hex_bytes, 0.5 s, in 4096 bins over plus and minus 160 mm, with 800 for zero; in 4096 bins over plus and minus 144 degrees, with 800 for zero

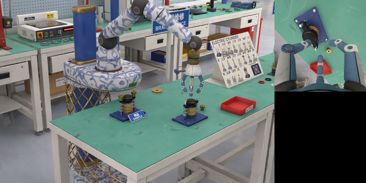R 284 707 1898, 0 100 0, 19 0 98, 55, tips 0 -36 146, 31 18 146, -31 18 146. Base. Camera 848, 0 35 94, 100 -1 0

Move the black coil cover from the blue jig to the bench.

7DA64180A7FF8028489CB800800800800800800800800800800800800
